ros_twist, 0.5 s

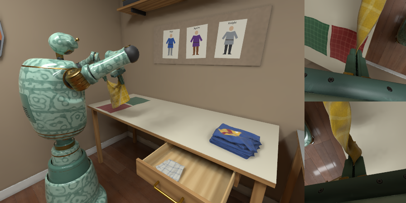R 433 -131 1135, 37 0 -93, 93 -3 37, 2. L 435 109 1137, 36 -1 -93, -93 0 -36, 2. Base. Camera -267 -1056 1320, 72 63 -29, 66 -75 -1

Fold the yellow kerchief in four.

right_twist: {linear: {x: 0.000, y: 0.000, z: 0.000}, angular: {x: 0.00, y: 0.00, z: 0.00}}
right_gripper: {position: 0.001}
left_twist: {linear: {x: 0.000, y: 0.000, z: 0.000}, angular: {x: 0.00, y: 0.00, z: 0.00}}
left_gripper: {position: 0.000}
cmd_vel: {linear: {x: -0.092, y: 0.064}, angular: {z: -0.001}}
